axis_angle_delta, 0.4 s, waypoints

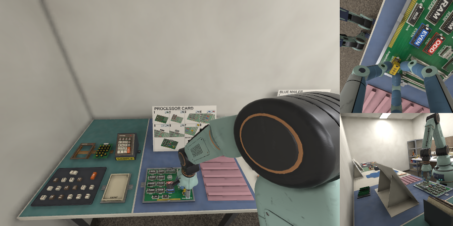R 357 119 41, -1 0 -100, 100 -3 -1, 18, tips 0 -18 146, 15 8 146, -14 8 146. Base. Camera 63 207 690, 83 -3 -56, -4 -100 0

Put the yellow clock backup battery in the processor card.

position: 0.0 0.0 -0.8; rotation: 0.09 -0.28 0.96 0.2; gripper: 1.5; thumb: 0.0 0.2 -0.1; index: 0.0 0.0 0.0; middle: 0.0 -0.1 0.0
base: 0.0 0.0 0.0
